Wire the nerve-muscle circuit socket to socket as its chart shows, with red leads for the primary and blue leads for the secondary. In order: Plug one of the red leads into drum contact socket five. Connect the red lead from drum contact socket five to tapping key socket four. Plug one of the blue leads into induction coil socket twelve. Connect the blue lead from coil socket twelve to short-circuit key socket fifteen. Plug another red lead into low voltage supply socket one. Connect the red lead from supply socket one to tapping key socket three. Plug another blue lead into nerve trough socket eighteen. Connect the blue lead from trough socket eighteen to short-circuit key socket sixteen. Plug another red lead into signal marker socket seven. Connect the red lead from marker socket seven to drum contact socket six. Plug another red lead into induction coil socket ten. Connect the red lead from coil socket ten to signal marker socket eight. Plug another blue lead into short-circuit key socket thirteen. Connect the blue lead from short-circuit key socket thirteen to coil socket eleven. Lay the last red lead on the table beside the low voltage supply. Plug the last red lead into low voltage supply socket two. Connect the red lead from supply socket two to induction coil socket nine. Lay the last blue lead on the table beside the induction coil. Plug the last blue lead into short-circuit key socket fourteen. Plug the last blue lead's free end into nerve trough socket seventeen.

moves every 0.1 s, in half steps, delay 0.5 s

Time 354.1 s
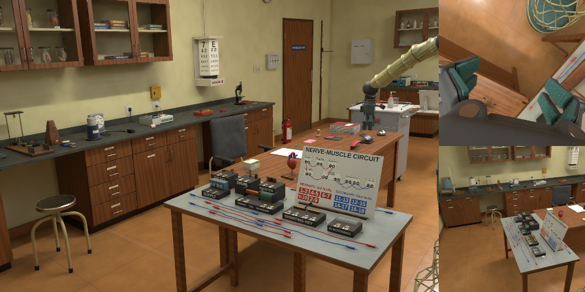C514 R712617803500600501454500411112e768497716

hold
R500496500
R500484500e500484500
R500466500e500466500
R501454498e501456498
R501446498e506456496
R500452500e503458497
R500458500e500460500
R500462500e499460502
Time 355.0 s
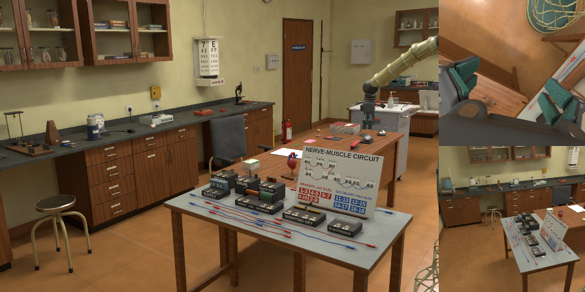C514 R712615803500600501454500411112e768496716

R498460499e500460500
R501460498e500460500
R501462498e497460501
R500472500e494460506
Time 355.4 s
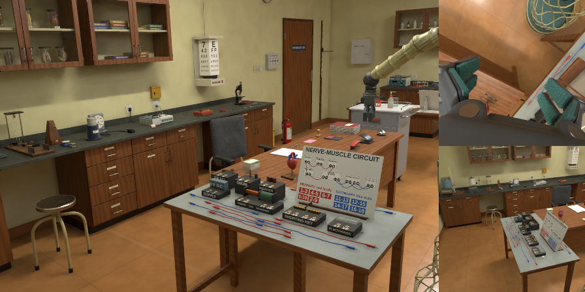C514 R713604803500600501454501411112e769487715

hold
hold
hold
hold
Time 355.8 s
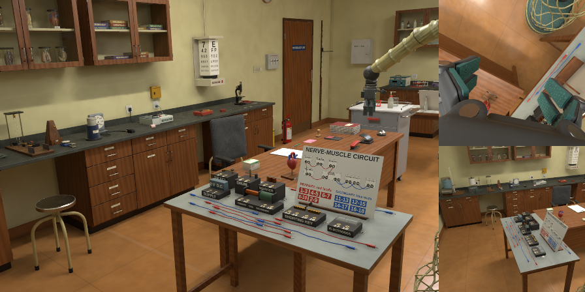C514 R713595803500600501454500411112e769478715

hold
hold
B500500502
B500500507
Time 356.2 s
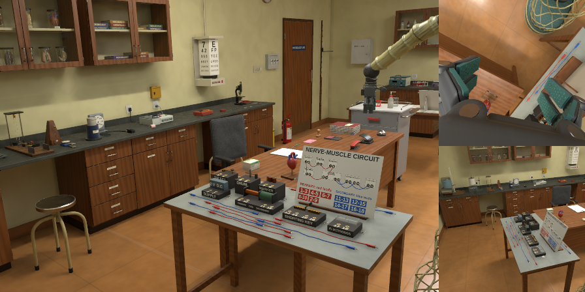C514 R712593803500600501454500411112e768473716

B500500513
B500500518
B500500523
R499498497 B500500529
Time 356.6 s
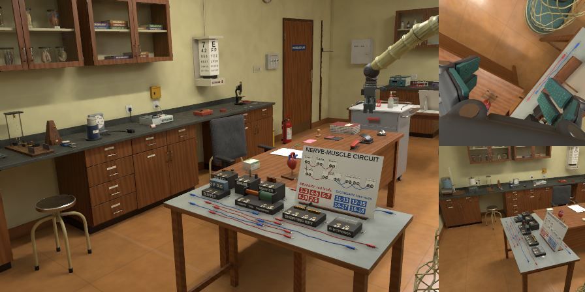C514 R712593803500600501454500411112e768473716

B500500534
B500500539
R498500499 B500500544
R498500499 B500500548
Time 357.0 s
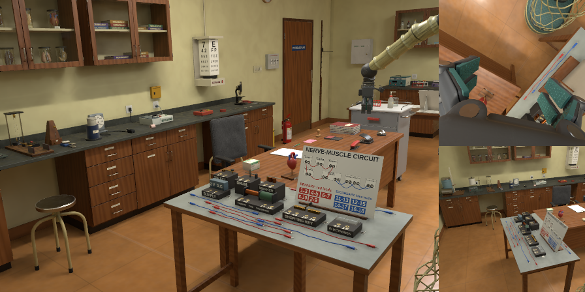C514 R707593799500600501458500409112e766473715

B500500553
B500500557
B500500561
B500500564
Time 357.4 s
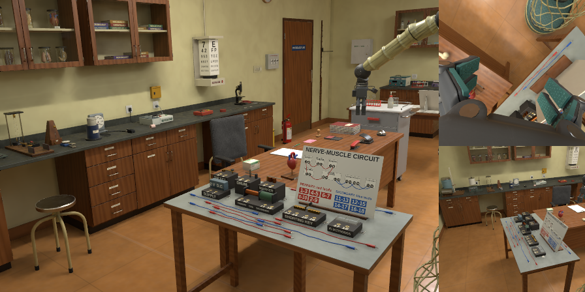C514 R693593788500600501469500405112e762473711

R499500497 B500500568
B500500572
B500500574
B500500576
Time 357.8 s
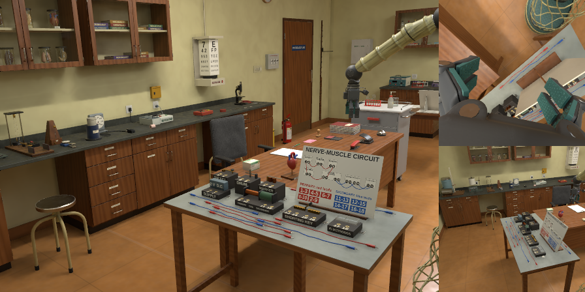C514 R675593769500600501485500401112e756473705

B500500579
B500500581
B500500583
B500500584
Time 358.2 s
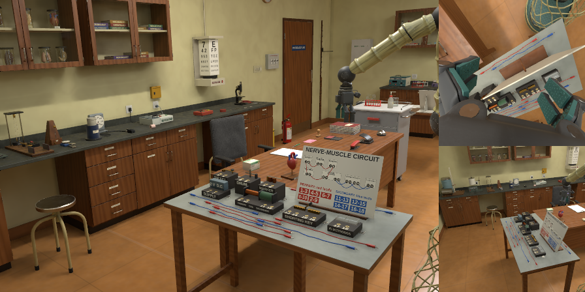C514 R656593740499600500506500400112e749473695

B500500585
R503498499 B500500585
B500500585
B500500585
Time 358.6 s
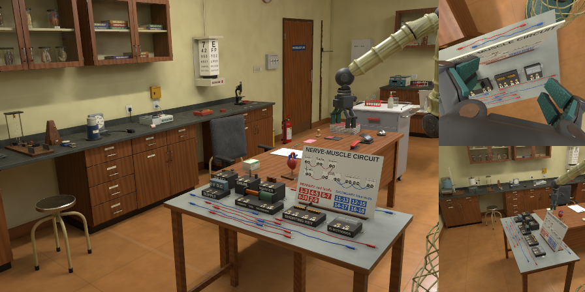C514 R643593704499600500530501405112e745473682

B500500585
B500500584
B500500582
B500500581
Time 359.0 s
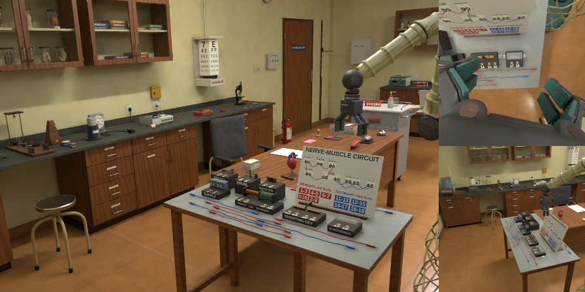C514 R640593662499600500553501416112e743473668

B500500579
B500500577
B500500575
B500500572
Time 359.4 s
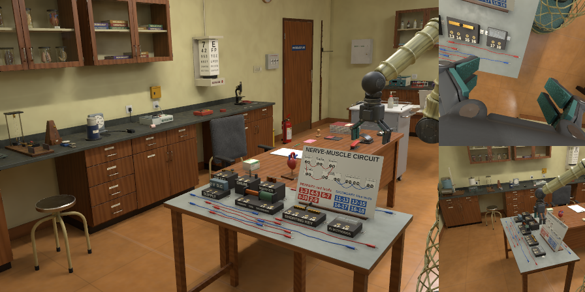C514 R647593622499600500573501432112e746473654

B500500568
R499500502 B500500565
B500500561
B500500557
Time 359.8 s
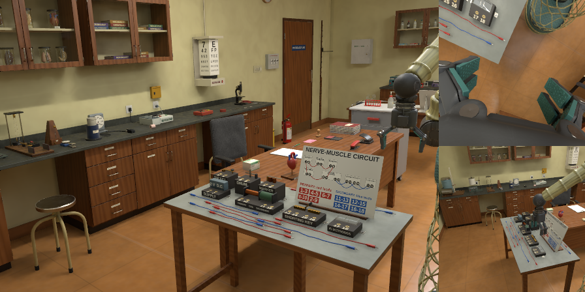C514 R663593587499600500587501452112e751473641

B500500553
B500500549
B500500544
B500500539
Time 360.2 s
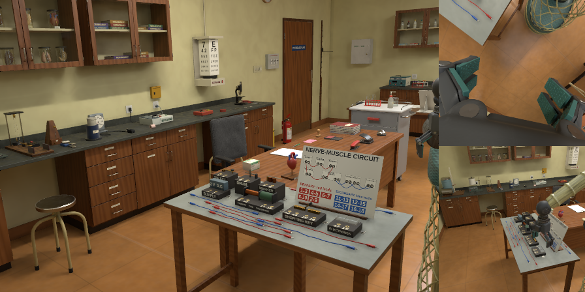C514 R683593561499600500596501471112e758473632

B500500534
R499500502 B500500529
B500500524
R497498501 B500500519
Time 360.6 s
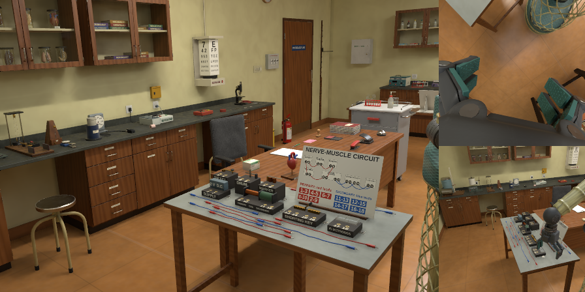C514 R702593544499600500599501486112e765473626

B500500513
B500500507
R499500502
hold
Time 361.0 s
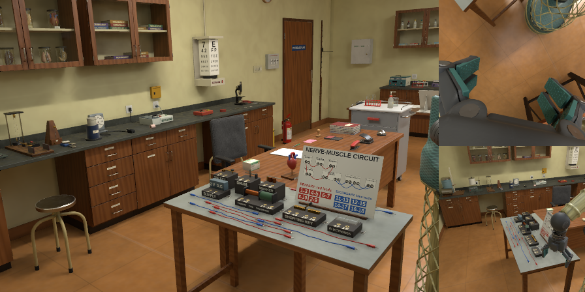C514 R714593535499600500600501496112e770473622

hold
hold
hold
B501500499
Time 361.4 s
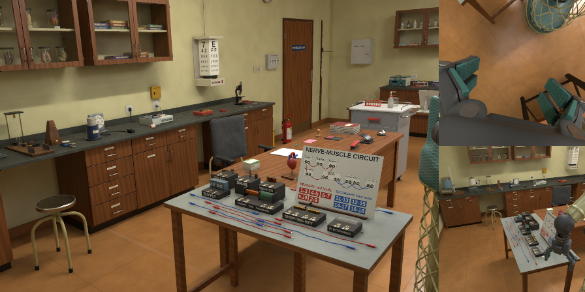C514 R719593532499600499600501499112e772473621

B504500497
B508500495
B512500492
B517500489
B521500486
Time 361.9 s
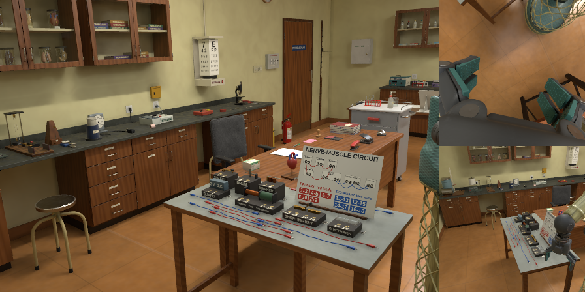C514 R719593532499600499600501499112e771473621

B524500483
B527499481
B531499479
B536499478
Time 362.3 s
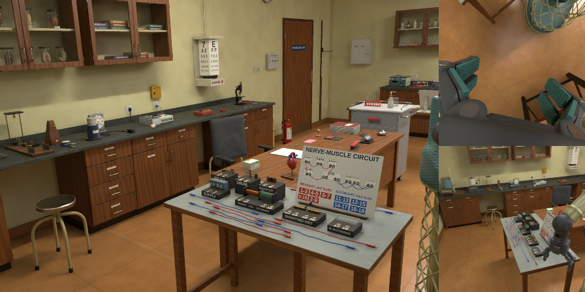C514 R717592530499600499600501498112e771473618

B539499475
R499502497 B542499472
B546499470
B549499468
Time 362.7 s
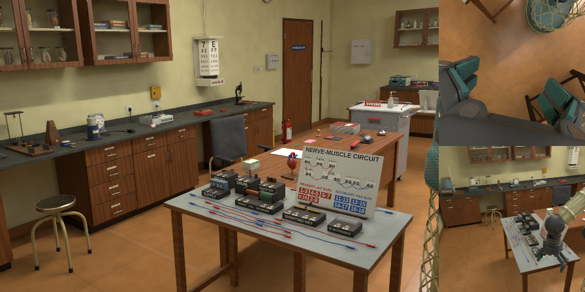C514 R709592524499600499600501493112e768473609

B551498466
R500500500 B554498463
B557498463
B560498461
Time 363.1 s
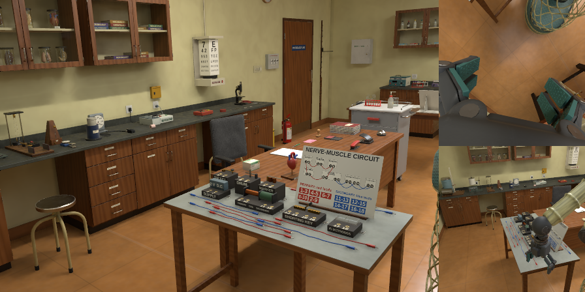C514 R698593515499600499599501485112e763473595

B562498459
B564497458
B566497456
B568497456
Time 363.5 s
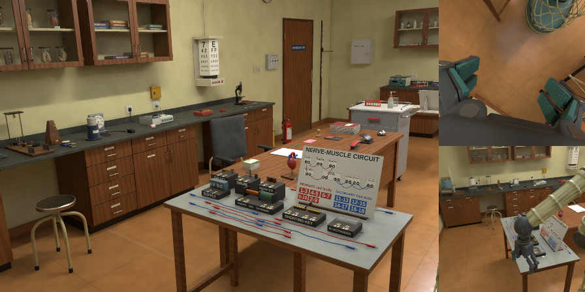C514 R681593504499600500597501475112e754473577

B570497455
B572497454
B572497452
B573496451
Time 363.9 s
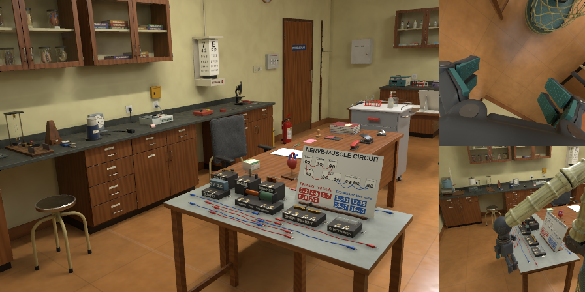C514 R659593493499600500593501463112e741473557

B574496451
B575497453
B575497452
B575496450
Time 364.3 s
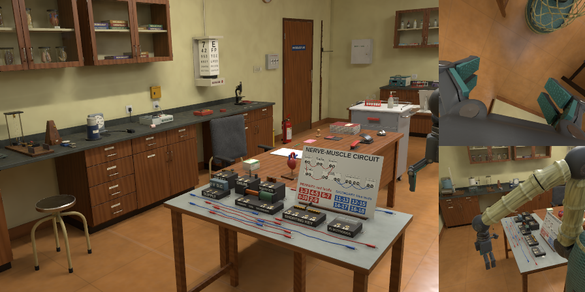C514 R633593484499600500587501450112e723473535

B575496450
B575496452
B575496452
B574496452
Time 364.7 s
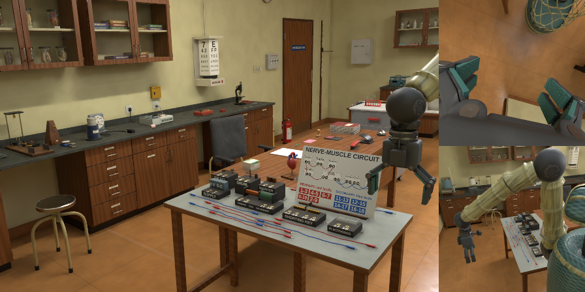C514 R605592479499600500578500438112e701473516

B572496453
B571497454
B570497456
B569497455
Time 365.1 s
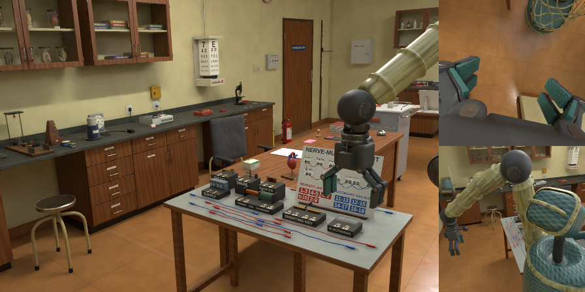C514 R575593478499600500568500426112e676473500

B567497456
B565497457
B563497459
B561497462
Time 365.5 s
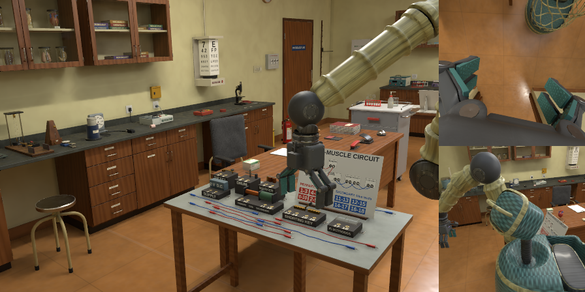C514 R546593482499600500556500417112e649473488

B558498464
B555498466
B553498466
B550498468
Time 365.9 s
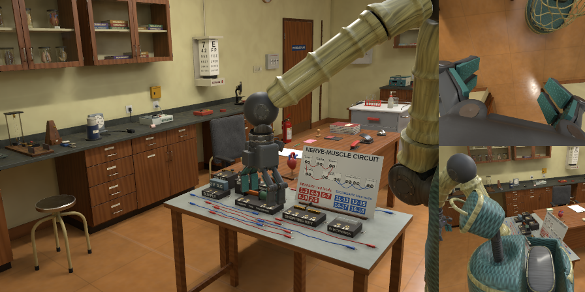C514 R521593489499600500544500410112e624473481

B547498471
B544499474
B540499476
R501498498 B537499477
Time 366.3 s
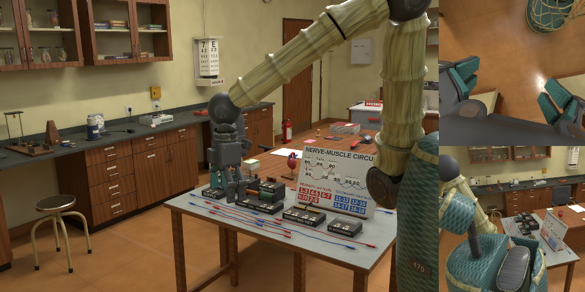C514 R499593497499600500533500406112e601473477

B533499480
B529499483
R503500499 B526500486
B522500488
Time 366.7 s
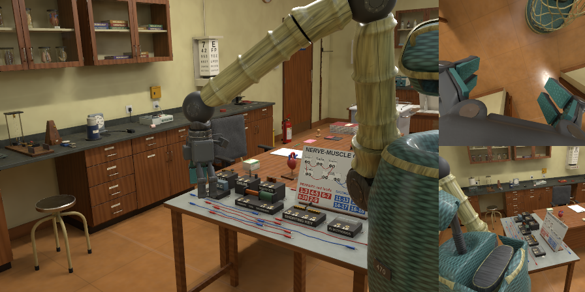C514 R483593507499600500523500403112e582473477

B518500489
B515500491
B511500493
B506500495
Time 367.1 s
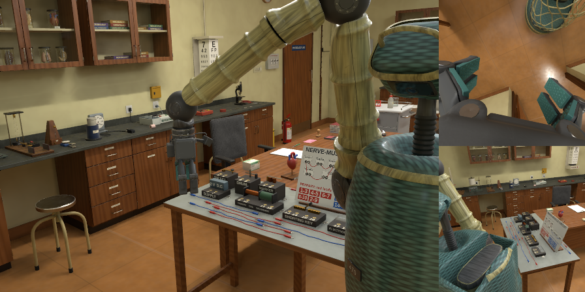C514 R472593514499600500516500401112e568473477

hold
R503498499 B503500496
B507500494
B511500492
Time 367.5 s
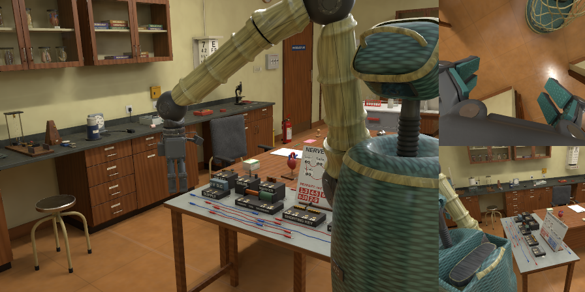C514 R465593518499600500513500401112e561473478

B516500490
B521500488
B526500487
B530499484
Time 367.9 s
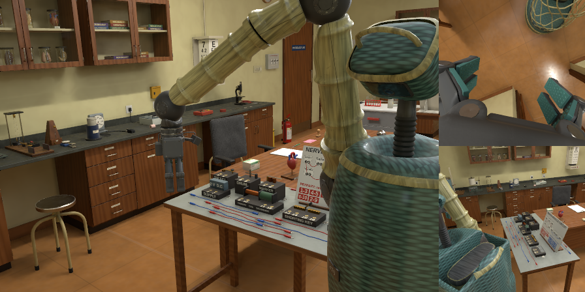C514 R464592519499600500512501401112e559473478

B535499481
B540499481
B544499478
R498500499 B547499474
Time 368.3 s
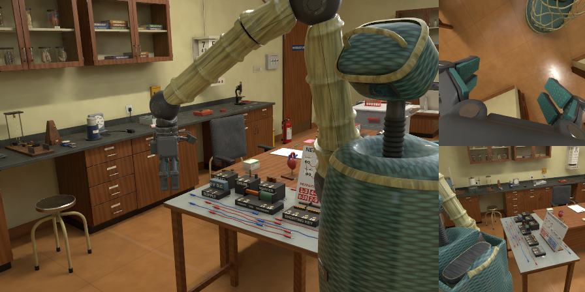C514 R459592523499600500509501400112e552473479

R499500502 B551499471
B555498469
B558498467
B561498467
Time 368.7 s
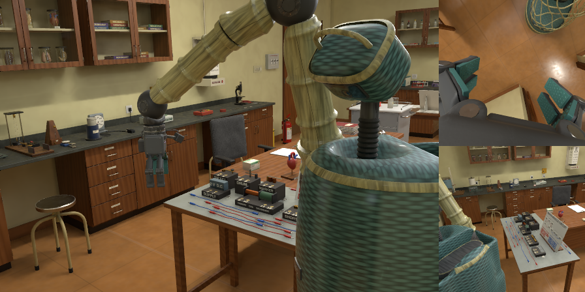C514 R448592530499600500503500400112e539473481

B563498464
B566498463
B568498462
B570497460
